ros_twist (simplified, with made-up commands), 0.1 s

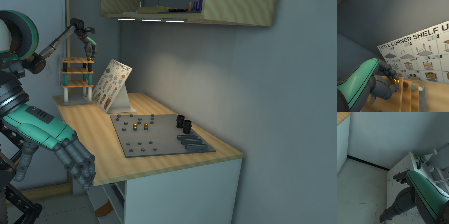R 401 -548 1036, 0 0 -100, 100 0 0, 96, tips 15 -12 123, 21 106 124, 4 106 125, -13 107 122, -28 104 102. L 243 742 1091, -6 2 -100, -54 -84 1, 10, tips 15 -33 123, 25 -56 125, 7 -60 126, -10 -43 56, -22 -42 51. Base. Camera 540 -1001 1303, 11 95 -29, 99 -9 8

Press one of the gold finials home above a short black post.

right_twist: {linear: {x: 0.000, y: 0.000, z: 0.000}, angular: {x: 0.00, y: 0.00, z: 0.00}}
right_gripper: {position: 0.096}
right_thumb: {thumb_x: 0.000, thumb_y: 0.000, thumb_z: 0.000}
right_index: {index_x: 0.000, index_y: 0.000, index_z: 0.000}
right_middle: {middle_x: 0.000, middle_y: 0.000, middle_z: 0.000}
right_ring: {ring_x: 0.000, ring_y: 0.000, ring_z: 0.000}
right_little: {little_x: 0.000, little_y: 0.000, little_z: 0.000}
left_twist: {linear: {x: 0.000, y: 0.000, z: 0.000}, angular: {x: 0.00, y: 0.00, z: 0.00}}
left_gripper: {position: 0.000}
left_thumb: {thumb_x: -0.018, thumb_y: 0.167, thumb_z: 0.071}
left_index: {index_x: 0.026, index_y: -0.073, index_z: 0.036}
left_middle: {middle_x: 0.003, middle_y: -0.100, middle_z: 0.050}
left_ring: {ring_x: 0.000, ring_y: 0.000, ring_z: 0.000}
left_little: {little_x: 0.000, little_y: 0.000, little_z: 0.000}
cmd_vel: {linear: {x: 0.000, y: 0.000}, angular: {z: 0.00}}
